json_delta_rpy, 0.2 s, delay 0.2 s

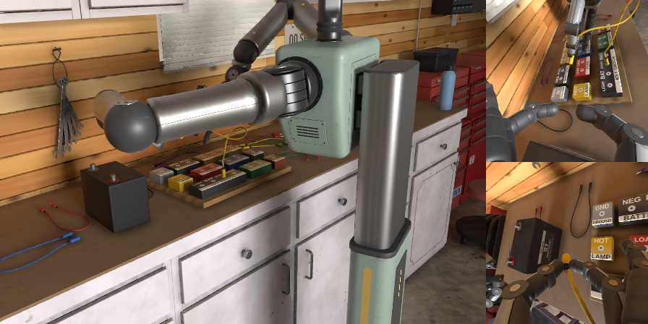R 533 -18 233, 58 40 -71, -5 -85 -52, 5, tips 0 -13 144, 23 78 145, 0 10 145, -23 87 142. L 547 131 252, 19 -87 -46, -85 9 -52, 20, tips 0 20 129, 23 -98 133, 0 -18 131, -23 -101 131. Base. Camera -398 1199 658, 48 -81 -33, -86 -51 -2

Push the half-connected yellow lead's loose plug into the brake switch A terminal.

{"right": {"position": {"x": -1.7, "y": -53.3, "z": -10.4}, "rotation": {"roll": -2.4, "pitch": 7.9, "yaw": -6.1}, "grip": 0.00}, "left": {"position": {"x": -1.6, "y": 14.3, "z": 10.1}}}
